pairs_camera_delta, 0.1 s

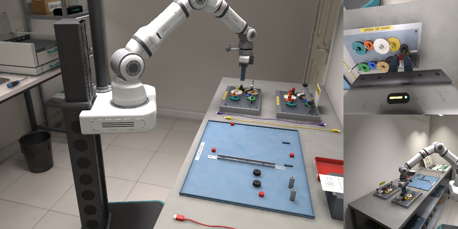R 371 -192 1620, 0 91 41, 28 -39 88, 14. Base. Camera 615, 0 -91 -42

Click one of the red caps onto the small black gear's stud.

position x=+0 y=+7 z=+14 rotation rx=+0.3 ry=+0.0 rz=-0.1 grip=-14 | base forward=+0 left=+0 turn_left=+0.0
